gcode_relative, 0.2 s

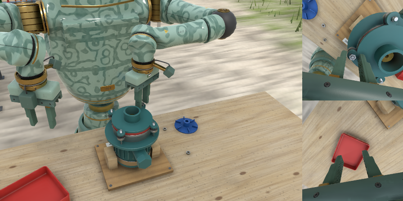R 457 -253 243, -1 0 -100, 53 85 -1, 42. L 408 48 201, 1 -1 -100, 51 -86 1, 26. Base. Camera 1072 -221 720, -74 34 -58, 39 92 4

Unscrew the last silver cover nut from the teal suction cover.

T2 G91 G1 X-0.1 Y0.7 Z-0.2 A0.4 B-0.1 C-24.9 S26.0
